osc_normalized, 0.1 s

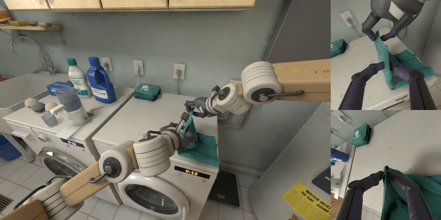R 571 -140 150, 69 27 -67, -23 -79 -56, 0, tips 0 -10 145, 0 6 144. L 462 -95 149, 76 -46 -46, -59 -78 -21, 0, tips 0 10 144, 0 -6 144. Base. Head -3 36. Camera 113 -6 491, 81 -4 -58, -5 -100 0

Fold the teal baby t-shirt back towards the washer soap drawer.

[-0.034, -0.075, 0.000, 0.010, 0.000, -0.015, 1.00, 0.000, 0.000, 0.000, 0.000, 0.000, 0.000, -0.028, -0.062, -0.002, 0.001, 0.001, -0.025, 1.00, 0.000, 0.000, 0.000, 0.000, 0.000, 0.000, 0.016, 0.018, 0.025, 0.000, 0.000]
